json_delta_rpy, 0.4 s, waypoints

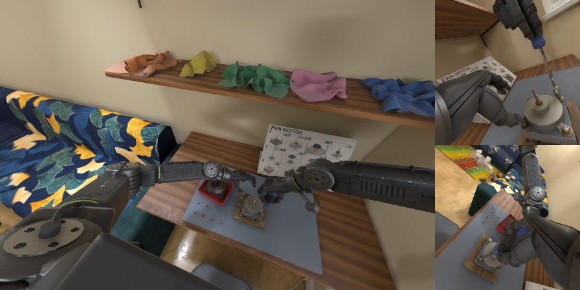R 403 -73 246, -6 -7 -100, 5 100 -7, 21, tips 13 21 104, 21 54 106, 5 56 105, -9 36 47, -18 35 43. L 476 6 153, -2 -52 -85, -52 73 -43, 49, tips 13 -8 104, 20 -70 106, 5 -70 105, -8 -34 55, -18 -33 50. Base. Camera 129 26 754, 66 23 -71, 33 -94 0

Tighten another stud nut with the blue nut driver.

{"right": {"position": {"x": 0.5, "y": 2.8, "z": -1.6}, "rotation": {"roll": 0.7, "pitch": 0.1, "yaw": -46.8}, "grip": 0.07, "thumb": {"thumb_x": 0.1, "thumb_y": 9.3, "thumb_z": -2.0}, "index": {"index_x": -1.3, "index_y": -5.8, "index_z": -2.3}, "middle": {"middle_x": -0.2, "middle_y": -5.6, "middle_z": -2.0}, "ring": {"ring_x": 0.0, "ring_y": -0.2, "ring_z": -0.1}, "little": {"little_x": 0.3, "little_y": 0.0, "little_z": 0.0}}, "left": {"position": {"x": 0.8, "y": 0.6, "z": -0.3}, "thumb": {"thumb_x": 0.0, "thumb_y": -0.1, "thumb_z": 0.0}, "index": {"index_x": 0.0, "index_y": -0.2, "index_z": 0.0}, "middle": {"middle_x": 0.0, "middle_y": -0.2, "middle_z": 0.0}, "ring": {"ring_x": 0.0, "ring_y": 0.1, "ring_z": -0.3}, "little": {"little_x": 0.1, "little_y": 0.0, "little_z": 0.1}}}
